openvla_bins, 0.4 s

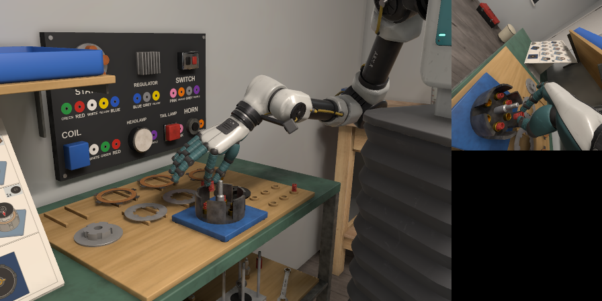R -34 61 897, -31 87 39, -69 7 -72, 49, tips 19 34 124, 21 57 127, 4 139 114, -16 134 108, -35 118 91. Base. Camera 405, 1 -96 -27

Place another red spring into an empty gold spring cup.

128 139 131 128 128 128 90 128 128 128 128 128 128 128 128 128 128 128 128 128 128 128 128 128 128
